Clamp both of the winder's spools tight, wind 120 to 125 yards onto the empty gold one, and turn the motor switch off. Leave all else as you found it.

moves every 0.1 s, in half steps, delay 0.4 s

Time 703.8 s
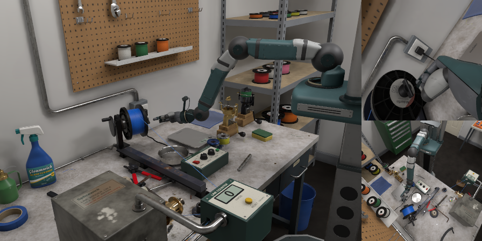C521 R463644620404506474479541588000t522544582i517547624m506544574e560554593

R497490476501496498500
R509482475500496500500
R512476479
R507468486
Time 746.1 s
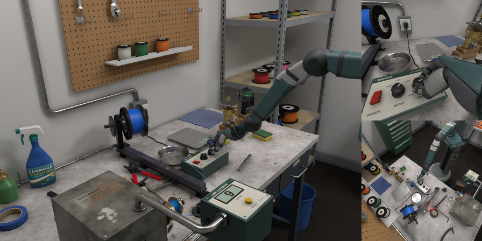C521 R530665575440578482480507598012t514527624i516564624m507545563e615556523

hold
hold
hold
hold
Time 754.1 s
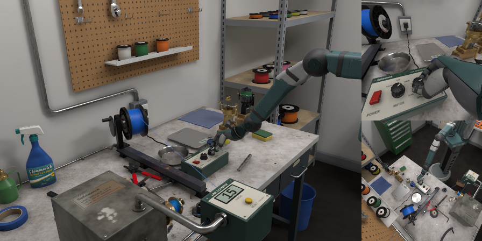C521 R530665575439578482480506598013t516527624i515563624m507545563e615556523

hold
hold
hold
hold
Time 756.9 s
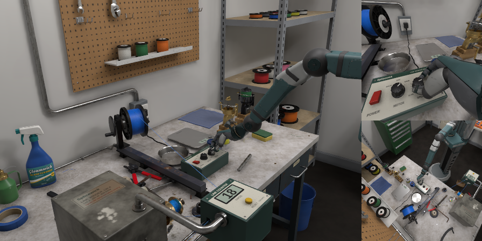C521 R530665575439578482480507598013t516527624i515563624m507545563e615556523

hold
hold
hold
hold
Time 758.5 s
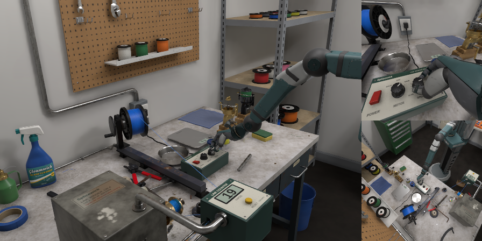C521 R530665575439578482480507598013t516527624i515563624m507545563e615556523

hold
hold
hold
hold
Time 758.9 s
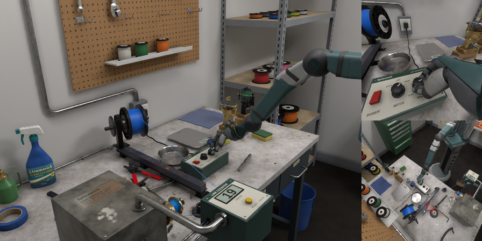C521 R530665575439578482480507598013t516527624i515563624m507545563e615556523

hold
hold
hold
hold
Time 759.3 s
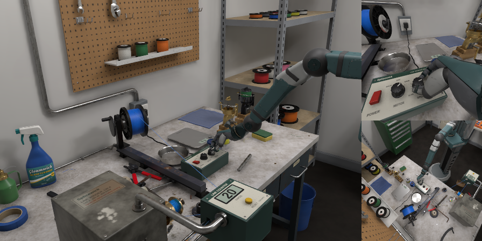C521 R530665575439578482480507598013t516527624i515563624m507545563e615556523

hold
Ri507467484
hold
hold
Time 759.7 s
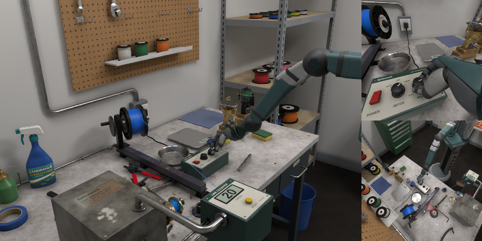C521 R530665575439578482480507598013t516527624i515563624m507545563e615556523

hold
hold
hold
hold
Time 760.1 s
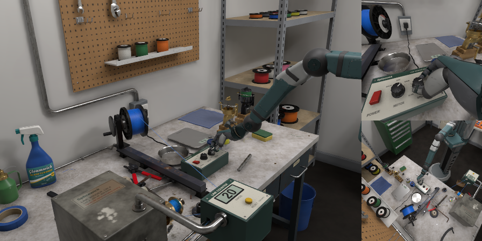C521 R530665575439578482480507598013t516527624i515563624m507545563e615556523

hold
hold
hold
hold
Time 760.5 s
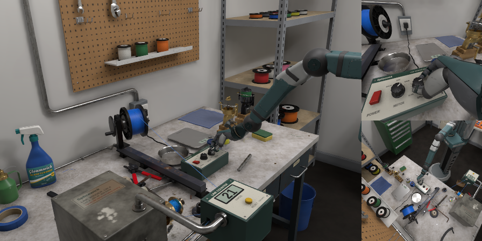C521 R530665575439578482480507598013t516527624i515563624m507545563e615556523

hold
hold
hold
hold
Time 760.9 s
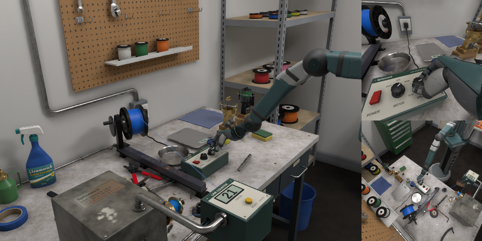C521 R530665575439578482480507598013t516527624i515563624m507545563e615556523

hold
hold
hold
hold
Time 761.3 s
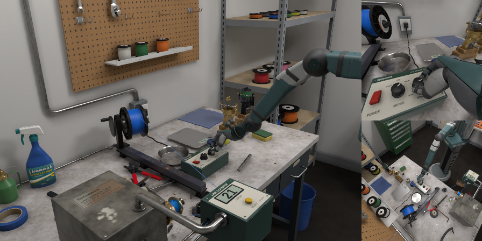C521 R530665575439578482480507598013t516527624i515563624m507545563e615556523

hold
hold
hold
hold
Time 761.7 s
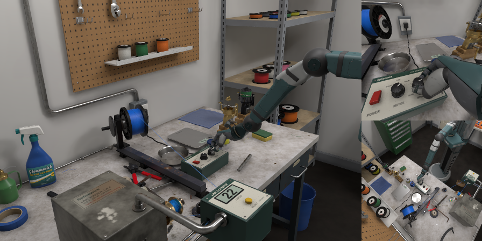C521 R530665575439578482480507598013t516527624i515563624m507545563e615556523

hold
hold
hold
hold
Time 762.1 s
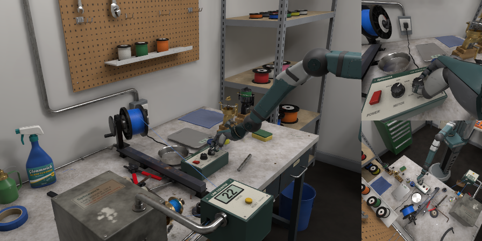C521 R530665575439578482480507598013t516527624i515563624m507545563e615556523

hold
hold
hold
hold
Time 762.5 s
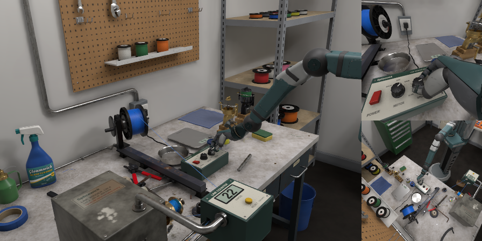C521 R530665575439578482480507598013t516527624i515563624m507545563e615556523

hold
hold
hold
hold
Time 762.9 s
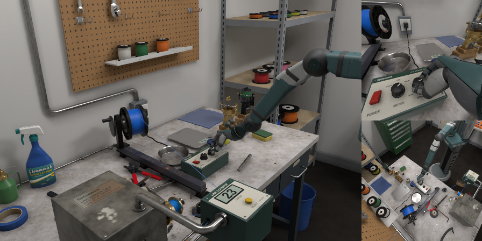C521 R530665575439578482480507598013t516527624i515563624m507545563e615556523

hold
hold
hold
hold
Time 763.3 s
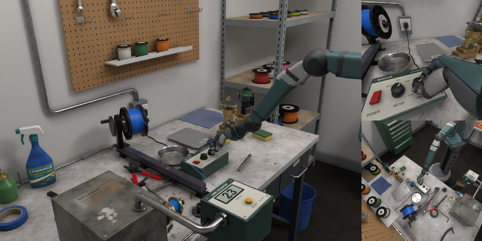C521 R530665575439578482480507598013t516527624i515563624m507545563e615556523

hold
hold
hold
hold
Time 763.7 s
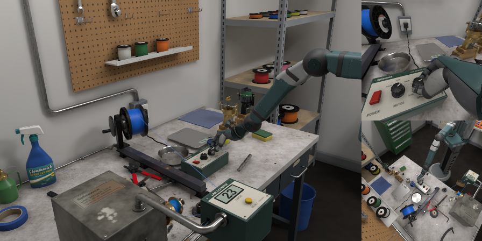C521 R530665575439578482480507598013t516527624i515563624m507545563e615556523

hold
hold
hold
hold
